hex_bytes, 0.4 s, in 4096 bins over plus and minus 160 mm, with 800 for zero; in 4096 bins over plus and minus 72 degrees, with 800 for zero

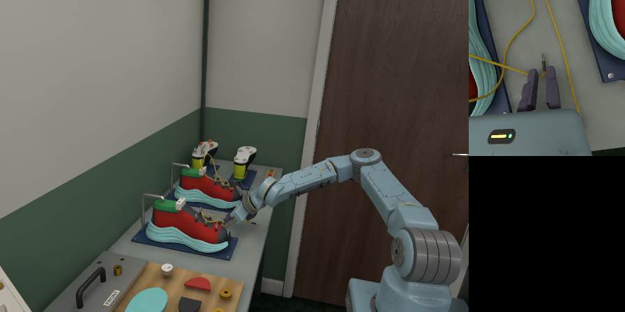R 21 600 1051, -69 68 26, 34 0 94, 14. Camera 630, 2 33 94, 100 -7 0

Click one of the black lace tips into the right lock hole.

7A77E29117D8845828CE3
